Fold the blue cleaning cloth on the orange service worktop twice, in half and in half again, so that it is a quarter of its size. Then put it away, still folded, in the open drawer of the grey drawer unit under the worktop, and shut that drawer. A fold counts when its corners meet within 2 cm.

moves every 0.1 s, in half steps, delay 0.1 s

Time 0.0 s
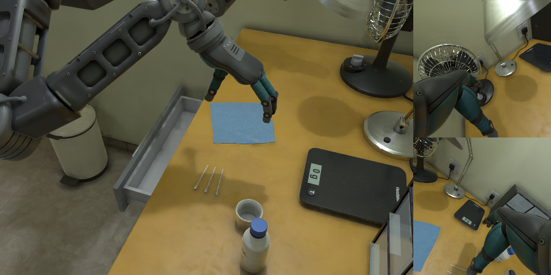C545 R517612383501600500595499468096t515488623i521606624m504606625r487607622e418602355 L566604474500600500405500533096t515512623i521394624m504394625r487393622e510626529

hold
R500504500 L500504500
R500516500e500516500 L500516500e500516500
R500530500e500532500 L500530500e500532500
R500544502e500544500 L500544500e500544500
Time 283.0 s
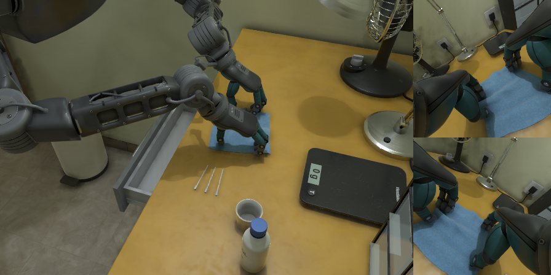C545 R521662405501599510600500490072t515504624i521590625m504591625r487591622e409618375 L525664434500599489403503523025t516471623i521432625m504430624r488433622e497635535

Lr500502500
L500502502t500501500m500501500r500502500
R498502501m499501501
R498490501 Lt500501500
R498480500
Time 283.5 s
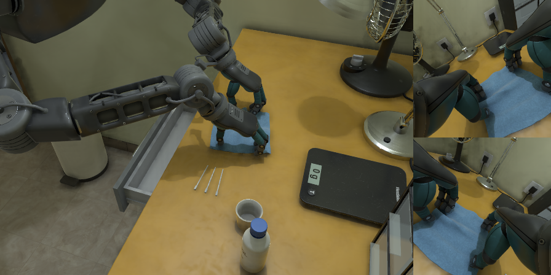C545 R521662405501599510600500490073t515503624i521590625m504593626r487591622e409618375 L525664434500599489403503523026t515473624i521432625m504432625r488436622e497635535

R500474500m500499500 Lt500502501
R500476500m501497499
hold
hold
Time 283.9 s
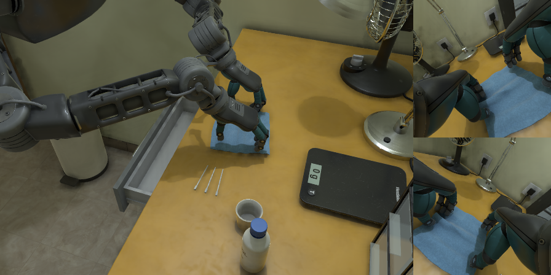C545 R521657405501599510600500490073t515503624i521590625m504591625r487591622e409616374 L525663434500599489403503523027t515474624i521432625m504432625r488436622e497635535

hold
Lr500501500
Rt500504500i500495500m500495500r500495500
Rt500512500i500488500m500488500r500488500
Ri500488500m500488500r500488500
R500502500t500511500i500489500m500488500r500488500
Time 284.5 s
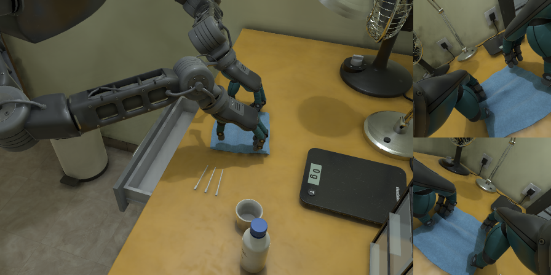C545 R521657405501599510600500490057t515510625i521582625m504582625r487583622e409616374 L525663434500599489403503523027t516474624i521432625m504432625r488437622e497635535

Rt500508500i500495500m500495500r500495500
Rt500502500i500496500m500496500r500496500
Rt500503500
Rt500503500i500497500
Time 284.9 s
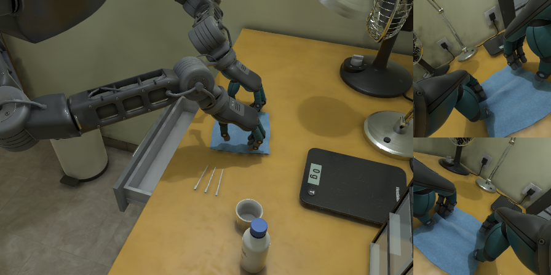C545 R521657405501599510600500490041t515518625i521574625m504574625r487575622e409616374 L525663434500599489403503523027t516474624i521432625m504432625r488437622e497635535

Rt500502500i500499500
hold
R500502500i500501500
hold
R498504500
